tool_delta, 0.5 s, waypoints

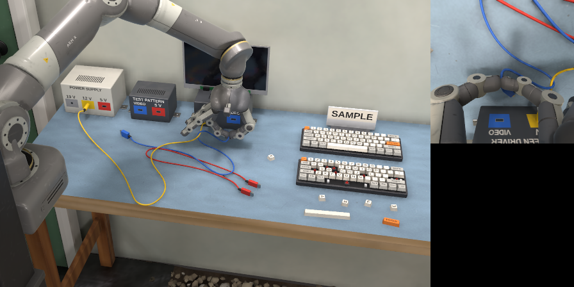R 36 964 1377, -4 100 -3, -98 -3 18, 0, tips 0 -13 159, 30 126 155, 0 6 161, -30 126 156. Camera 1822, 0 58 81, 100 0 0

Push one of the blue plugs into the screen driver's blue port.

R514467513502491520500t500504498i500500500m500493496r500500500
